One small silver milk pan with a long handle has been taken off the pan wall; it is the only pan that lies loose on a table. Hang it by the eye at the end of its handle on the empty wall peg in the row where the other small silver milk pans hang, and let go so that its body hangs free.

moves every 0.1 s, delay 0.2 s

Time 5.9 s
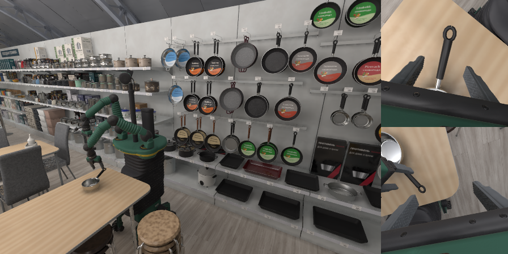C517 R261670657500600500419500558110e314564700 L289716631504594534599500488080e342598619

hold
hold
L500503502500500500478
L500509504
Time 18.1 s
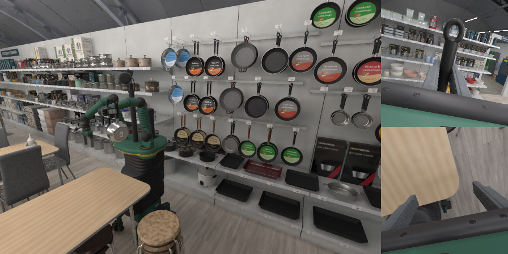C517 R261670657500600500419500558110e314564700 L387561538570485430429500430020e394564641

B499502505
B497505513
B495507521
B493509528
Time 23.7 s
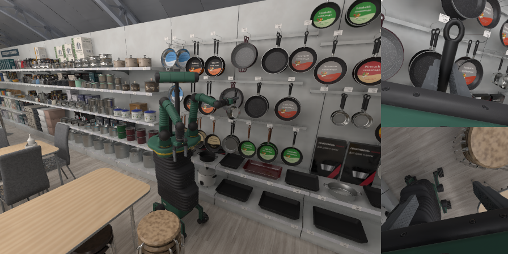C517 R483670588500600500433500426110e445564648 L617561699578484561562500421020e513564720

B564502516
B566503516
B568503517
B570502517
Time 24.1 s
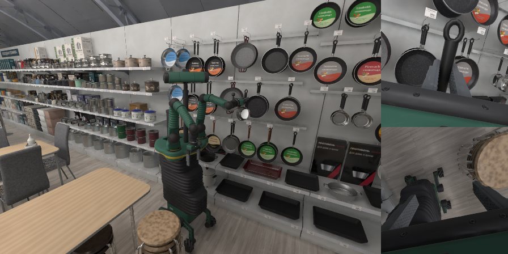C517 R510670571500600500436500423110e468564630 L638561688575484564565500424020e533564705

B571502517
B572503518
B573503519
B574503518
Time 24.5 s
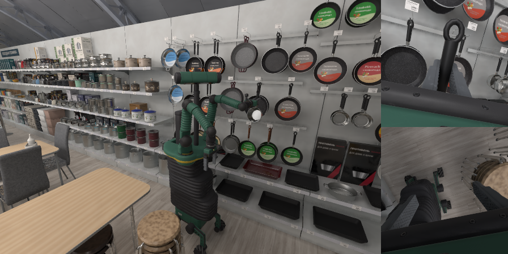C517 R540670554500600500440500420110e495564610 L662561678571484568569500428020e556564689

B575503518
B575503519
B575503519
B575503518
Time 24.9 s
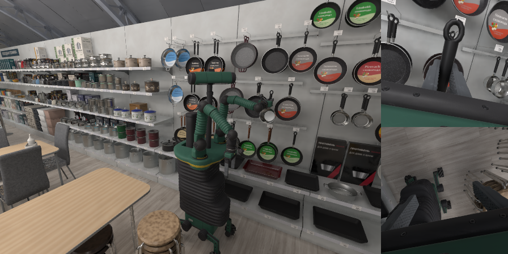C517 R574670538500600500445500416110e525564592 L688561668567484572573500432020e581564673

B574503518
B573503518
B573503518
B572503518
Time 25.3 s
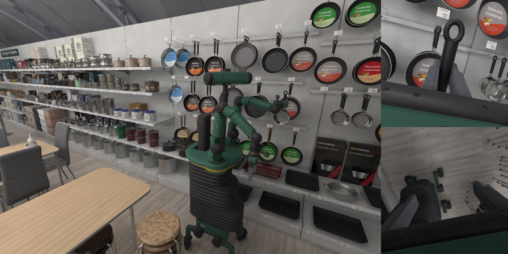C517 R608670523500600500450500413110e556564574 L715561660563484576577500436020e608564659

B570503518
B568502517
B566502516
B565502516
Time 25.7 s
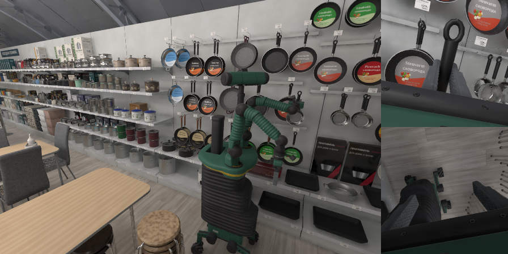C517 R642670511500600500455500411110e587564560 L741562654559484579580500440020e634564647

B562503515
B559502515
B557502514
B554502513
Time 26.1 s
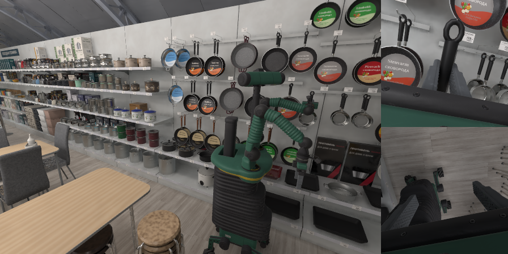C517 R672670502500600500459500409110e616564547 L765561649555484582583500444020e659564637

B551502513
B548501512
B544501511
B540501510
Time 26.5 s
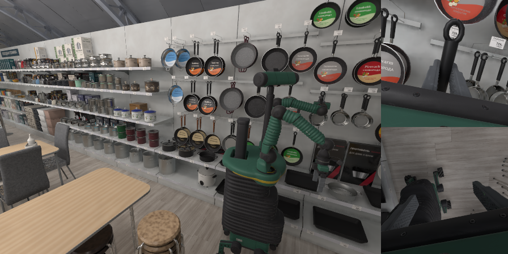C517 R698670496500600500463500407110e641564539 L784562646552485584585500448020e679564630

B537501509
B533501508
B529501507
B525501506
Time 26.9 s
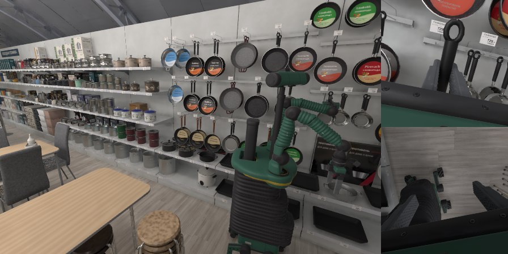C517 R717670491500600500466500406110e659564532 L799561645549485586587500450020e695564625

B521501505
B517501504
B513500503
B508500502
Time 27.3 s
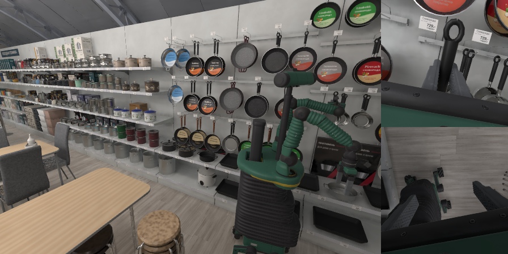C517 R729670489500600500467500406110e671564529 L808562644548485587588500452020e705564622

hold
hold
hold
hold
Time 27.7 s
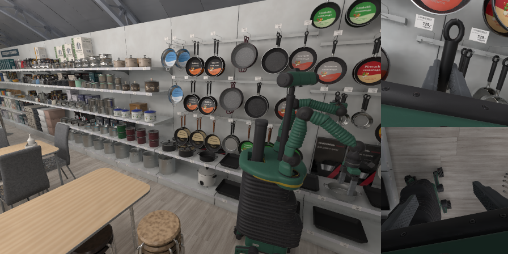C517 R732670489500600500468500405110e675564528 L811562644547485587588500452020e709564621

hold
L498500505
L495501513500501500500
L491503525500502500500
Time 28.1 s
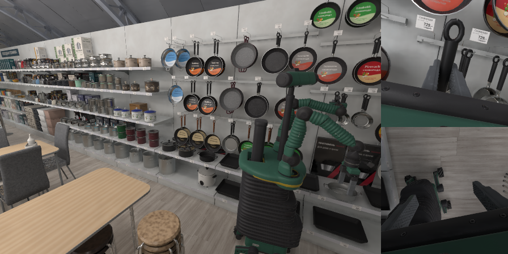C517 R732670489500600500468500405110e675564528 L810562644547485587588500452020e709564621

L488505535500502500500
L487507544500503500500
L487508548500503500500
L491508547
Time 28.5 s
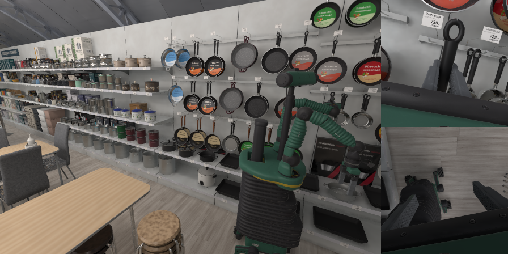C517 R732670489500600500468500405110e675564528 L807564655550484585586500450020e703563625

L497506542499502501500
L503503533
L506500525
L506498516
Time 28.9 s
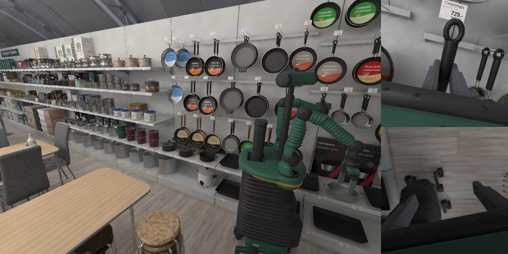C517 R732670489500600500468500405110e675564528 L805568674553484584585500447020e694564630

L504497509
L501497503
hold
hold
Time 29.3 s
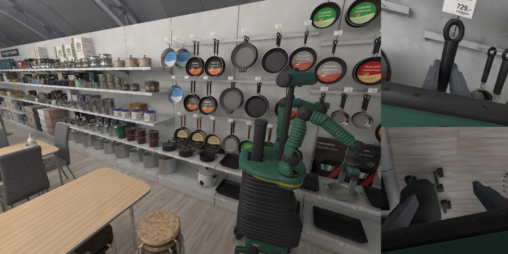C517 R732670489500600500468500405110e675564528 L808568681553485584585500447020e695564630

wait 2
L499497499
hold
L498497499
hold
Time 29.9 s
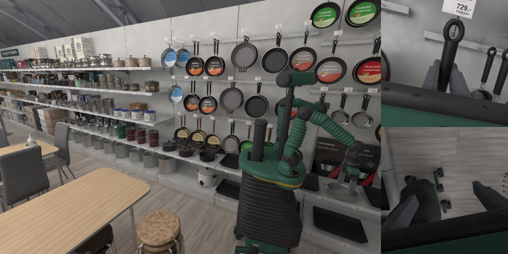C517 R732670489500600500468500405110e675564528 L808568681553485584585500447020e695564630

hold
L500497502
L501497505
L504497509
L506496512
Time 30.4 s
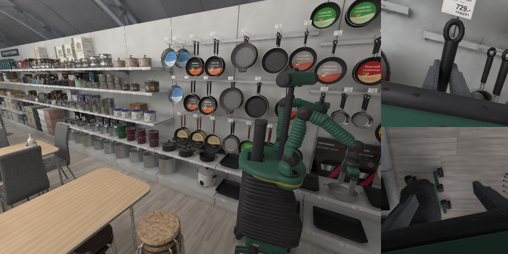C517 R732670489500600500468500405110e675564528 L809567681553484584585500447020e695564630

L507497513
L506498513
L506499512
L506500512
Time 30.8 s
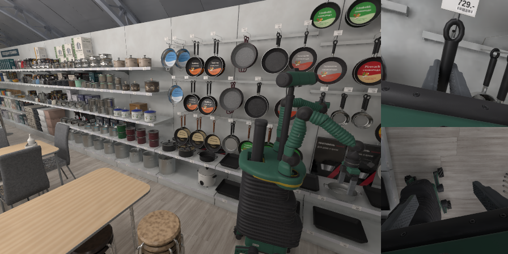C517 R732670489500600500468500405110e675564528 L812567686553484584585500447020e698564629

L505501513
L506500513
L507499514
L507499514
